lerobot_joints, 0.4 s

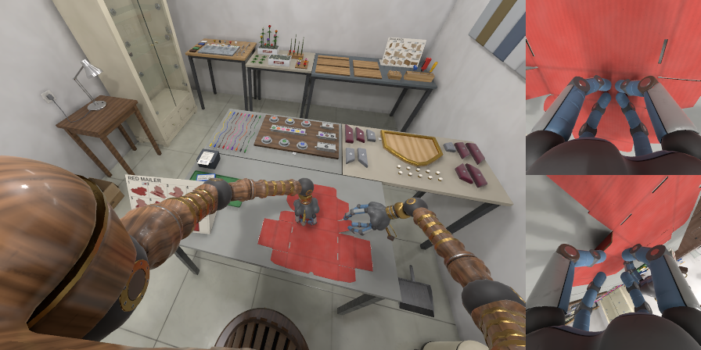R joints 43 50 -84 50 99 -71 -102, 716 -215 94, -8 66 -75, -10 74 66, 47, tips 0 -32 177, 35 0 179, 0 35 179, -35 0 179. L joints 20 49 -93 61 60 -60 9, 689 -7 23, 3 -20 -98, -79 59 -14, 18, tips 0 18 178, 19 0 179, 0 -20 179, -19 1 178. Torso joints 609. Base. Camera 106 24 1030, 60 24 -76, 36 -93 0
{"right_j1.pos": 42.6, "right_j2.pos": 49.7, "right_j3.pos": -84.4, "right_j4.pos": 49.6, "right_j5.pos": 98.8, "right_j6.pos": -70.9, "right_j7.pos": -101.8, "right_grip.pos": 24, "right_thumb_x.pos": 0.0, "right_thumb_y.pos": -31.9, "right_thumb_z.pos": 177.3, "right_index_x.pos": 34.7, "right_index_y.pos": 0.0, "right_index_z.pos": 178.8, "right_middle_x.pos": 0.0, "right_middle_y.pos": 34.7, "right_middle_z.pos": 178.8, "right_ring_x.pos": -34.7, "right_ring_y.pos": 0.0, "right_ring_z.pos": 178.8, "left_j1.pos": 20.0, "left_j2.pos": 48.6, "left_j3.pos": -93.1, "left_j4.pos": 61.4, "left_j5.pos": 60.4, "left_j6.pos": -59.8, "left_j7.pos": 8.9, "left_grip.pos": 9, "left_thumb_x.pos": 0.0, "left_thumb_y.pos": 18.1, "left_thumb_z.pos": 178.0, "left_index_x.pos": 19.4, "left_index_y.pos": 0.4, "left_index_z.pos": 178.7, "left_middle_x.pos": 0.0, "left_middle_y.pos": -20.0, "left_middle_z.pos": 179.0, "left_ring_x.pos": -18.9, "left_ring_y.pos": 1.3, "left_ring_z.pos": 178.2, "t1.pos": 609.2, "forward.pos": 0.0, "left.pos": 0.0, "turn_left.pos": 0.0}

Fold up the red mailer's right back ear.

{"right_j1.pos": 41.0, "right_j2.pos": 48.2, "right_j3.pos": -83.2, "right_j4.pos": 50.4, "right_j5.pos": 102.7, "right_j6.pos": -71.3, "right_j7.pos": -101.9, "right_grip.pos": 25, "right_thumb_x.pos": 0.0, "right_thumb_y.pos": -34.1, "right_thumb_z.pos": 178.4, "right_index_x.pos": 34.6, "right_index_y.pos": 0.0, "right_index_z.pos": 179.2, "right_middle_x.pos": 0.0, "right_middle_y.pos": 34.6, "right_middle_z.pos": 179.2, "right_ring_x.pos": -34.6, "right_ring_y.pos": 0.0, "right_ring_z.pos": 179.2, "left_j1.pos": 19.5, "left_j2.pos": 47.9, "left_j3.pos": -92.9, "left_j4.pos": 59.8, "left_j5.pos": 60.7, "left_j6.pos": -58.5, "left_j7.pos": 7.8, "left_grip.pos": 19, "left_thumb_x.pos": 0.0, "left_thumb_y.pos": 37.1, "left_thumb_z.pos": 185.0, "left_index_x.pos": 19.8, "left_index_y.pos": 0.4, "left_index_z.pos": 178.9, "left_middle_x.pos": 0.0, "left_middle_y.pos": -19.9, "left_middle_z.pos": 179.0, "left_ring_x.pos": -36.9, "left_ring_y.pos": -3.2, "left_ring_z.pos": 185.2, "t1.pos": 607.5, "forward.pos": -0.1, "left.pos": 0.1, "turn_left.pos": 0.0}
